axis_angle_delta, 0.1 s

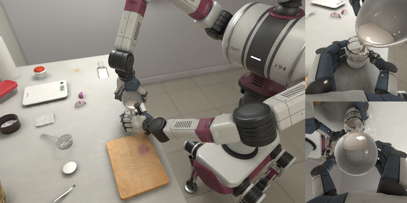R 473 -353 119, -27 -16 -95, 51 -86 0, 89, tips 0 -54 145, 23 53 147, 0 53 147, -23 43 147. L 514 -327 38, 0 -91 -41, -100 0 0, 51, tips 0 37 145, 23 -27 147, 0 -32 147, -23 -32 147. Camera 875 279 706, -49 -60 -64, -78 63 0

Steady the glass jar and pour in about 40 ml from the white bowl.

right position: 0.2 0.1 0.1; rotation: -0.54 0.84 0.00 3.2; gripper: 7.4; thumb: 0.0 1.7 0.0; index: 0.0 -1.2 0.0; middle: 0.0 -1.2 0.0; ring: 0.0 -1.2 -0.1
left position: 0.0 0.0 0.0; rotation: -0.60 0.77 -0.24 0.1; gripper: 3.7; thumb: 0.0 -1.7 -0.3; index: 0.0 1.0 -0.2; middle: 0.0 0.8 -0.2; ring: 0.0 1.0 -0.1
